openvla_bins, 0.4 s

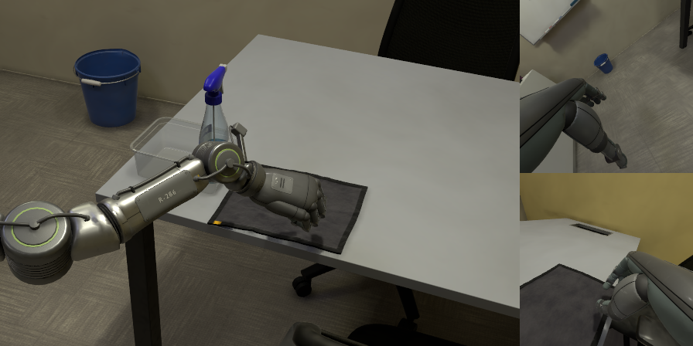R 88 77 1467, 23 51 83, 96 0 -27, 12, tips 18 34 148, 18 77 150, 8 52 89, -12 48 79, -25 46 71. L -1062 -213 1952, -3 83 56, -33 52 -79, 114, tips 18 13 147, 25 -124 148, 5 -124 149, -15 -125 145, -33 -123 122. Camera 1694, 2 -83 -56

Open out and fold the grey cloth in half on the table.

147 138 118 158 157 163 28 128 128 128 128 128 128 128 128 128 128 128 128 128 128 128 128 128 128 128 128 128 255 128 128 128 128 128 128 128 128 128 128 128 128 128 128 128
